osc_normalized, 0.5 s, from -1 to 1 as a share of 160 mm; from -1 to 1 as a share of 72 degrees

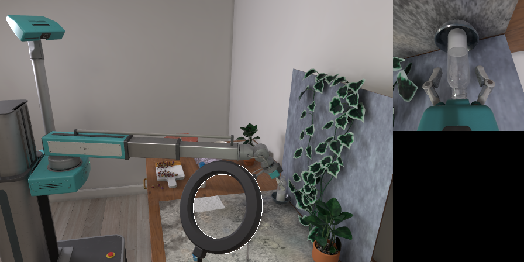R 1057 -299 87, 55 -16 -82, 29 96 1, 62. Camera 440 -1418 794, 17 92 -34, 98 -18 0

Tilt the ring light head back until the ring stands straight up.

[-0.340, -0.084, 0.035, -0.065, -0.013, 0.030, -0.76]
